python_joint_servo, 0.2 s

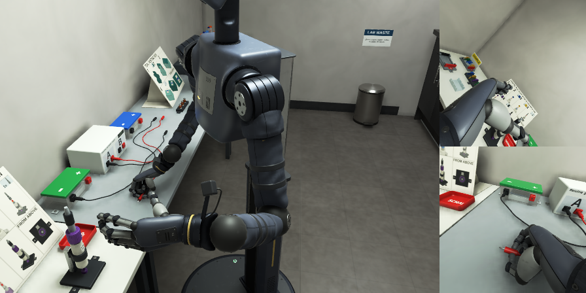R joints -26 37 -33 112 -34 -47 117, 327 -214 -4, 30 36 -88, 78 -63 0, 1, tips 18 34 106, 19 57 107, 7 44 68, -10 40 61, -20 39 55. L joints -3 15 45 119 93 -76 36, 435 327 397, 30 -95 -6, -95 -30 -2, 96, tips 15 12 123, 21 -106 124, 4 -106 125, -13 -107 122, -28 -104 102. Torso joints 817. Base. Camera 501 952 885, -35 -79 -50, -91 41 -2
right.servo_j([-0.458, 0.644, -0.571, 1.950, -0.594, -0.821, 2.036])
right.gripper.move(0.001)
right.move_thumb(0.018, 0.034, 0.106)
right.move_index(0.019, 0.057, 0.107)
right.move_middle(0.007, 0.044, 0.068)
right.move_ring(-0.010, 0.040, 0.061)
right.move_little(-0.020, 0.039, 0.055)
left.servo_j([-0.051, 0.266, 0.779, 2.078, 1.616, -1.325, 0.628])
left.gripper.move(0.096)
left.move_thumb(0.015, 0.012, 0.123)
left.move_index(0.021, -0.106, 0.124)
left.move_middle(0.004, -0.106, 0.125)
left.move_ring(-0.013, -0.107, 0.122)
left.move_little(-0.028, -0.104, 0.102)
torso.move(0.817)
base.move(0.000, 0.000, 0.000)

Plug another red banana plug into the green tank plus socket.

right.servo_j([-0.461, 0.653, -0.568, 1.968, -0.580, -0.831, 2.028])
right.gripper.move(0.000)
right.move_thumb(0.019, 0.049, 0.098)
right.move_index(0.022, 0.043, 0.099)
right.move_middle(0.007, 0.044, 0.066)
right.move_ring(-0.010, 0.041, 0.059)
right.move_little(-0.020, 0.039, 0.053)
